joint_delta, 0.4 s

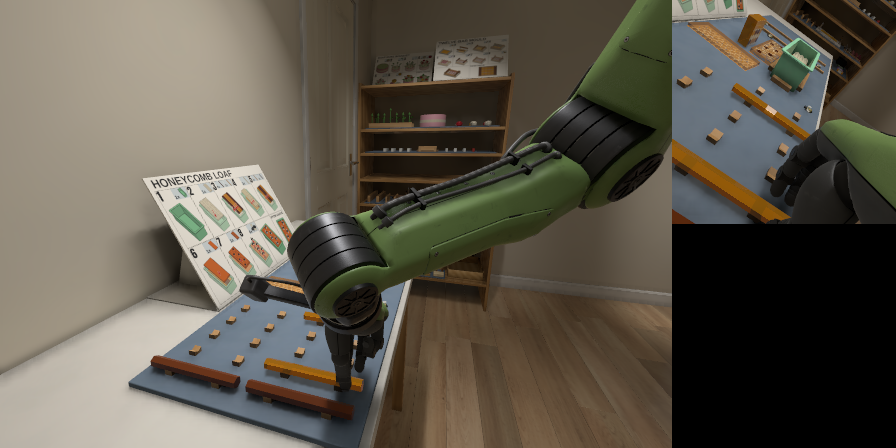R joints -9 30 86 -102 129, 267 -457 40, -1 -3 -100, -66 -75 2, 20, tips 15 29 125, 24 64 125, 6 65 125, -10 41 66. Torso joints 892. Base. Camera 422 -135 330, -38 -89 -25, -92 39 -1

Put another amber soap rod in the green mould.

R507492469527498501t499500500m500500500r500500499 B500500500
